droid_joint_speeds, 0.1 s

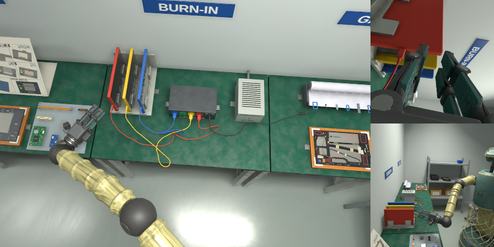R joints 100 -18 26 40 65 93 36, 1051 -10 156, 52 -86 1, -12 -6 99, 25. Torso joints 553. Base. Camera 468 -171 1306, 31 -13 -94, -39 -92 0

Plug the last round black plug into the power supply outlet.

[0.40, 0.28, 0.13, 0.60, 0.09, 0.22, 0.70, 0.69, -0.002, 0.000, 0.000, 0.00]
